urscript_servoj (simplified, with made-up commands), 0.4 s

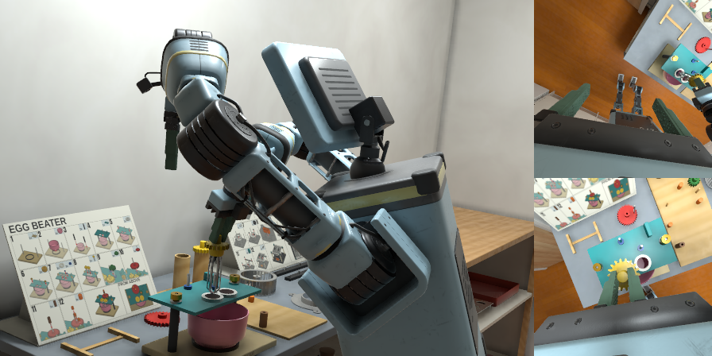R joints 139 35 -103 124 93 -90 115, 425 -156 1112, 33 -18 -93, -49 -87 0, 17. L joints 152 31 -90 88 -52 112 -116, 406 161 1332, 0 0 -100, 0 -100 0, 110. Torso joints 464. Base. Camera -104 1510 1544, 24 -96 -16, -96 -26 9
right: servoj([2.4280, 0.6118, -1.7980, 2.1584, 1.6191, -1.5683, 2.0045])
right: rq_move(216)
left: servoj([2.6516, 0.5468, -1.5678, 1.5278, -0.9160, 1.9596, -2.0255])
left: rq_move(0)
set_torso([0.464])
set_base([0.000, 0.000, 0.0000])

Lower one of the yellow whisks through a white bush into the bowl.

right: servoj([2.3384, 0.5875, -1.9181, 2.2115, 1.4532, -1.4726, 2.1129])
right: rq_move(255)
left: servoj([2.6698, 0.5432, -1.5601, 1.5183, -0.9110, 1.9714, -2.0234])
set_torso([0.459])
set_base([0.000, 0.000, -0.0002])
